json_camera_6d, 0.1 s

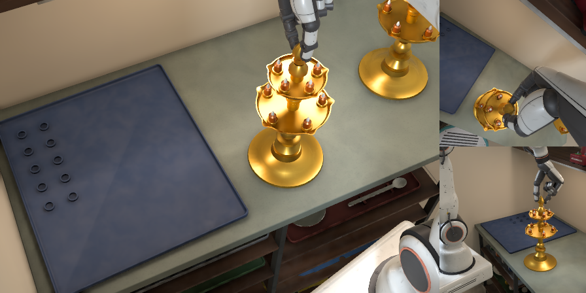R 151 -187 1124, 11 80 59, -32 -53 78, 13, tips 22 43 176, 22 91 178, 9 64 89, -15 61 80, -31 59 72. Base. Camera 1182, -1 -57 -82
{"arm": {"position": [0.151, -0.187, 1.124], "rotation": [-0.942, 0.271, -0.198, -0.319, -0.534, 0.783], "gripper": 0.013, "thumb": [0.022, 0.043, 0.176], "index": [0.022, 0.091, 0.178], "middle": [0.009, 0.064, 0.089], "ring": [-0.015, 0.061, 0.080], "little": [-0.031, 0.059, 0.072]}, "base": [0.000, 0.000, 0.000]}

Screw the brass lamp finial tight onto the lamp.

{"arm": {"position": [0.153, -0.186, 1.124], "rotation": [-1.000, -0.019, 0.016, 0.024, -0.579, 0.815], "gripper": 0.000, "thumb": [0.024, 0.050, 0.174], "index": [0.023, 0.080, 0.176], "middle": [0.009, 0.064, 0.089], "ring": [-0.015, 0.061, 0.079], "little": [-0.030, 0.059, 0.073]}, "base": [0.000, 0.000, 0.001]}
